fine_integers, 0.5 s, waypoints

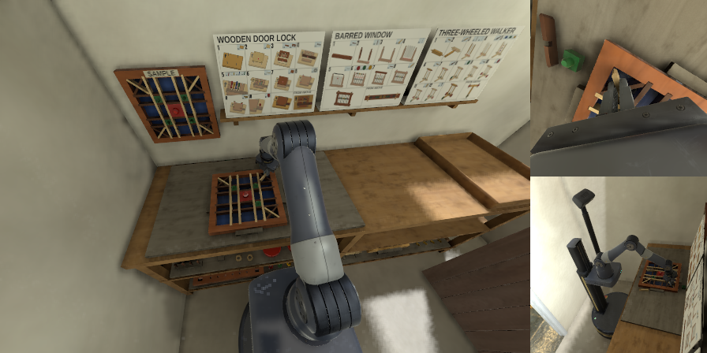R 668 37 71, 17 0 -99, -70 -70 -12, 7. Base. Head -8 48. Camera 20 142 769, 66 -10 -74, -15 -99 0
66810,3682,7123,-28313,11804,-2388,680,0,0,0,-1476,8365

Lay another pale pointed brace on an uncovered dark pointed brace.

67116,3764,6214,-29235,12113,-1105,0,3,-5,0,-1478,8365
